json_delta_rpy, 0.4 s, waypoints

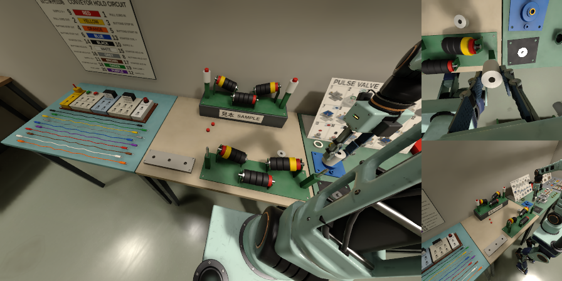R 319 -207 250, -14 -3 -99, 21 -98 0, 39. Base. Camera -8 151 657, 58 13 -80, 21 -98 0

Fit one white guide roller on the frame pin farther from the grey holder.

{"arm": {"position": {"x": -20.7, "y": -5.4, "z": -10.7}, "rotation": {"roll": 0.0, "pitch": 0.1, "yaw": 0.0}, "grip": 0.21}, "base": {"forward": -0.1, "left": 0.2, "turn_left": 0.0}}
